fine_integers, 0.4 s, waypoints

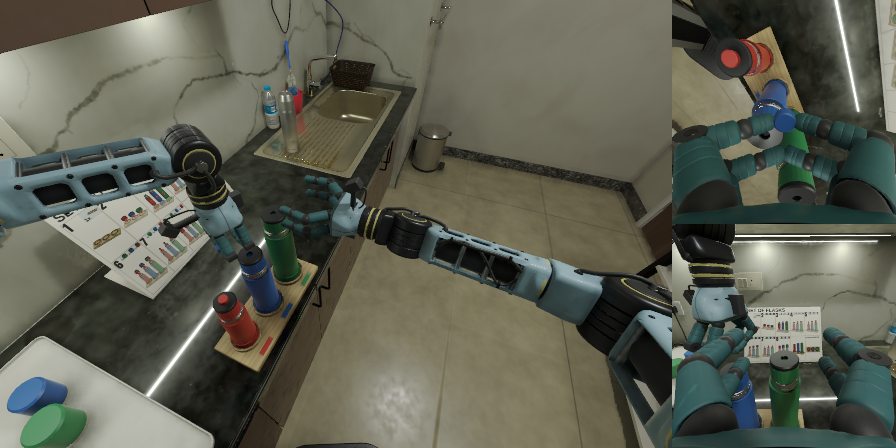R 539 59 1174, 42 91 0, 91 -42 0, 82, tips 19 -49 131, 19 49 131, -19 48 131, -19 -49 131. L 481 200 1104, 0 1 -100, 76 65 0, 14, tips 19 16 109, 19 -15 109, -19 -6 108, -19 7 108. Base. Camera 134 -2 1546, 68 -2 -74, -3 -100 0
53868,5912,117405,-15205,-9690,-15229,8195,1866,-4923,13075,1857,4892,13116,-1857,4845,13120,-1857,-4858,13136,48095,19985,110352,-13077,-28479,-86,1438,1877,1563,10880,1857,-1495,10870,-1857,-573,10827,-1857,684,10815,0,0,0

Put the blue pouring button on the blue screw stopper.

53861,5869,117417,-15275,-9640,-15335,8252,1865,-4902,13077,1857,4982,13102,-1857,4862,13125,-1857,-4887,13135,48963,15272,109608,-13275,-28455,24,30,1878,1306,10758,1857,-1117,10665,-1857,-306,10640,-1857,405,10626,-8,3,-2
